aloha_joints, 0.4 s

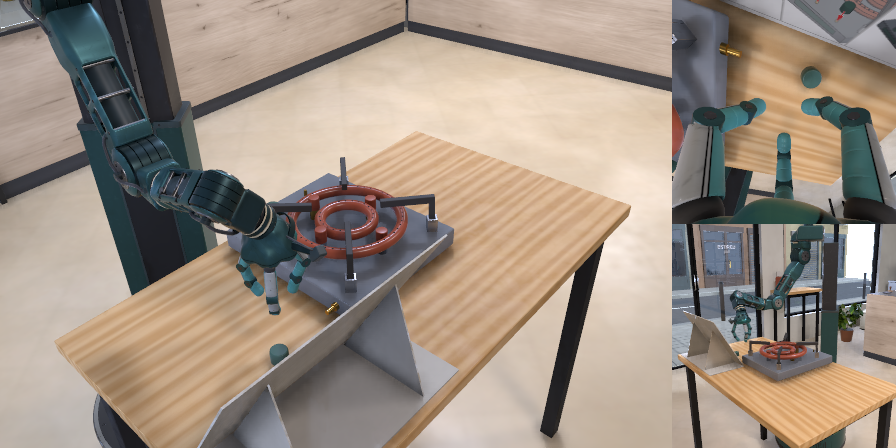R joints -42 29 80 41 -101 109, 369 364 108, -3 -1 -100, 58 -82 -1, 49, tips 0 -33 152, 28 16 152, -29 17 153. Torso joints 751. Base. Camera 1169 526 809, -82 -5 -57, -3 100 -5
[-0.742, 0.515, 1.389, 0.719, -1.768, 1.904, 0.33, 0.000, -0.033, 0.152, 0.028, 0.016, 0.152, -0.029, 0.017, 0.153, 0.751, 0.000, 0.000, 0.000]

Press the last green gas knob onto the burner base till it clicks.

[-0.687, 0.612, 1.011, 0.691, -1.543, 1.689, 0.33, 0.000, -0.032, 0.152, 0.027, 0.016, 0.152, -0.029, 0.016, 0.153, 0.751, 0.000, 0.000, 0.000]
